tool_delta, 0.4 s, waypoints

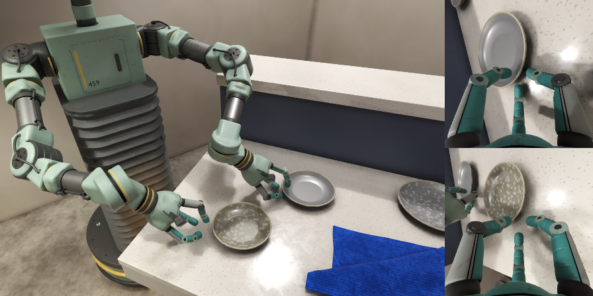R -82 595 499, 65 74 18, -71 68 -20, 30, tips 0 -23 146, 20 11 147, -20 11 147. L 153 628 660, 69 72 4, -31 35 -88, 30, tips 0 23 147, 20 -11 147, -20 -11 147. Camera 653, -2 58 81, 100 3 0

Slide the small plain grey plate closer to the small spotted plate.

R501500501500500500501t500500500i500500500m500500500 L500500505500500500495t500496500i496502500m504502500
